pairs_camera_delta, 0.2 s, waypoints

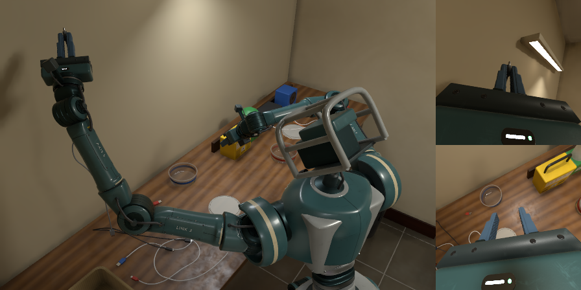R 42 -15 1441, -41 30 86, 79 -35 50, 44. L -385 -269 939, -20 -92 35, 97 -14 19, 9. Base. Camera 1087, 0 -81 -58

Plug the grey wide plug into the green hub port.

R: position x=+0 y=+0 z=+0 | L: position x=+17 y=+3 z=+33 rotation rx=-2.0 ry=+4.1 rz=+2.9 grip=-9 | base forward=+0 left=+0 turn_left=+0.0
